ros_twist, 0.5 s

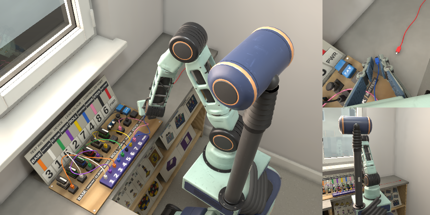R 460 -77 41, 55 -46 -70, -65 -76 -1, 19. Base. Camera -216 727 1187, 40 -54 -74, -81 -59 0

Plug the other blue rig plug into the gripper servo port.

twist: {linear: {x: 0.007, y: -0.006, z: -0.021}, angular: {x: 0.01, y: 0.06, z: 0.01}}
gripper: {position: 0.019}
cmd_vel: {linear: {x: 0.000, y: 0.000}, angular: {z: 0.000}}
